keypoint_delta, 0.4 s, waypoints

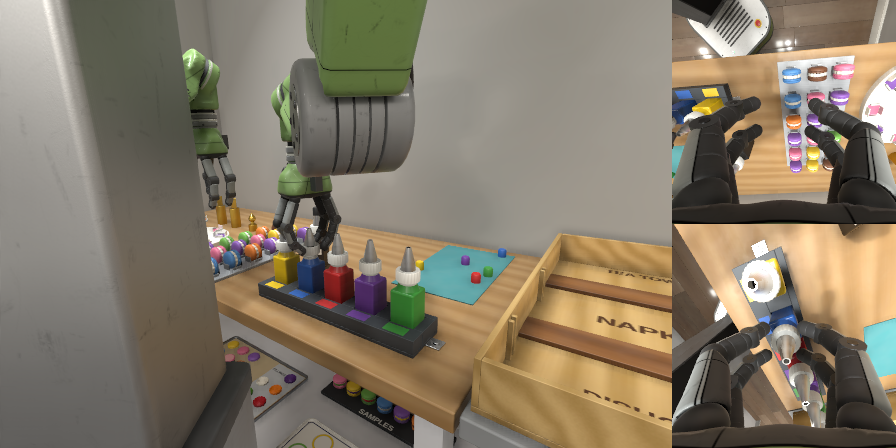R -59 193 611, -1 100 0, 85 0 52, 30, tips 18 -23 147, 18 23 147, -18 23 147, -18 -23 147. L -274 124 743, 0 100 0, -70 0 72, 52, tips 19 34 146, 18 -34 146, -18 -34 146, -18 34 146. Base. Camera 1170, -1 25 97, 100 4 0

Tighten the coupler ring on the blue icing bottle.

R500501500507501497493501502t500503500i500497500m500497500r500503500 L500500500497500503503500497t500501500i500500500m500500500r500501500 B500500500
